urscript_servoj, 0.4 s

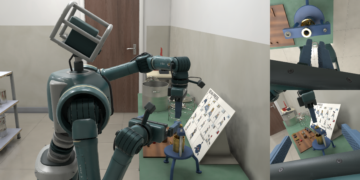R joints 2 22 57 139 -68 93 -21, 301 -279 324, 60 79 -7, 79 -61 -3, 110. L joints 107 -3 -88 74 -74 97 48, 427 -90 275, 0 0 -100, -48 -87 0, 14. Torso joints 363. Base. Camera 88 -1098 655, 15 96 -26, 99 -15 0
servoj([0.0358, 0.3832, 0.9963, 2.4342, -1.1783, 1.6185, -0.3686]) # right
rq_move(0) # right
servoj([1.8760, -0.0438, -1.5284, 1.2847, -1.2829, 1.6861, 0.8459]) # left
rq_move(222) # left
set_torso([0.363])
set_base([0.000, 0.000, 0.0000])

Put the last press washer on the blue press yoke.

servoj([0.0355, 0.3826, 0.9977, 2.4331, -1.1767, 1.6194, -0.3697]) # right
servoj([1.8361, -0.1089, -1.5574, 1.2593, -1.3153, 1.6350, 0.8611]) # left
rq_move(231) # left
set_base([0.000, 0.000, -0.0002])
